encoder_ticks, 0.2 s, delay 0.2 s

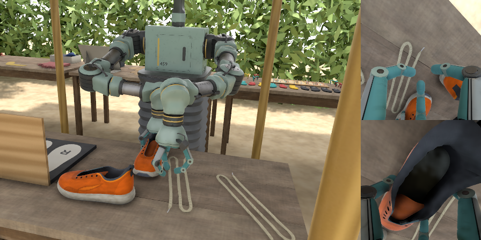R joints 72 11 -98 104 101 -101 35, 390 20 34, 0 0 -100, -3 100 0, 84, tips 0 -62 146, 35 29 146, -30 30 145. L joints 76 13 -75 49 101 -102 -138, 668 135 104, 10 0 -99, 90 -42 9, 32, tips 0 31 134, 18 -10 132, -18 -11 133. Torso joints 396. Base. Camera 1433 314 535, -93 -19 -32, -21 98 5
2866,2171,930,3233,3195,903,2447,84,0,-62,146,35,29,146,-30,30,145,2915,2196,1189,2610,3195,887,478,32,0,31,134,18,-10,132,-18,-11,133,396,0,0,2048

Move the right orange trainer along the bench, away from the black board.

2867,2171,930,3234,3196,903,2448,68,0,-36,145,26,16,144,-18,10,141,2902,2189,1190,2595,3178,907,460,19,0,22,133,14,-8,132,-13,-8,133,396,0,0,2048
